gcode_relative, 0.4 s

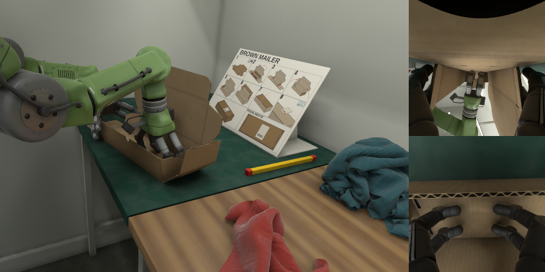R 491 -56 4, 14 1 -99, -2 100 1, 46, tips 18 -30 131, 18 32 131, -18 31 131, -18 -31 131. L 485 136 28, 2 -89 -45, 100 2 0, 126, tips 18 81 142, 18 -79 143, -18 -77 144, -18 79 143. Base. Camera 77 -632 371, 65 66 -38, 73 -67 9

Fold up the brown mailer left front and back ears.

T1 G91 G1 X0.0 Y0.0 Z0.0 A0.0 B0.0 C0.0 S49.9
T2 G91 G1 X-0.3 Y0.8 Z0.0 A-0.1 B-0.1 C-0.1 S111.0
T2 M100 (thumb) 0.0 -14.8 7.1
T2 M100 (index) 0.0 16.7 6.7
T2 M100 (middle) 0.0 17.3 6.1
T2 M100 (ring) 0.0 -16.4 6.7
